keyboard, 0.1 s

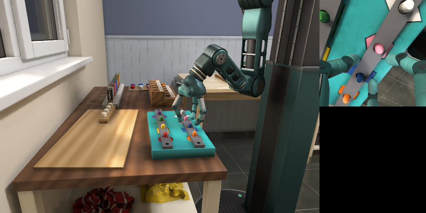R 114 291 756, -3 100 -1, 99 3 10, 52, tips 0 -34 153, 29 17 153, -30 17 152. Base. Camera 1154, 0 31 95, 100 -1 0

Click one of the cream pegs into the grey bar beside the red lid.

> a10 r10 w2 x1
